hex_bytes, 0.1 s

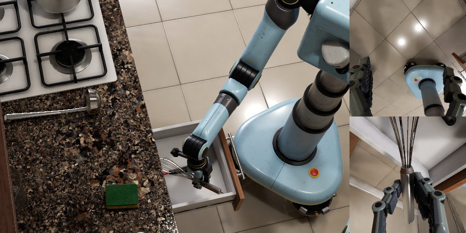R 214 1927 722, 18 97 -15, 53 4 85, 18. L 570 1703 406, 0 100 0, -86 0 51, 104. Camera 2103, 6 89 45, 100 -6 0

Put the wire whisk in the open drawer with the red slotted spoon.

84E8478897F581E722FFF800800800800800800000
